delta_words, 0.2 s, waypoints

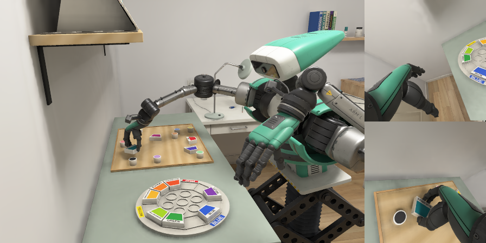R -228 508 1182, -1 100 0, -77 0 64, 40, tips 15 19 124, 24 74 126, 6 74 125, -9 40 59, -21 40 53. L 170 315 581, 0 100 0, 91 0 42, 96, tips 15 12 123, 21 -106 124, 4 -106 125, -13 -107 122, -28 -104 102. Base. Camera 570, -1 32 95, 100 2 0

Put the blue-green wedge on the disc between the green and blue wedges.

R right 19 up 18 near 35 ccw 11 close 15t502528492i498484497m500486496r500501498l500501499 L right 0
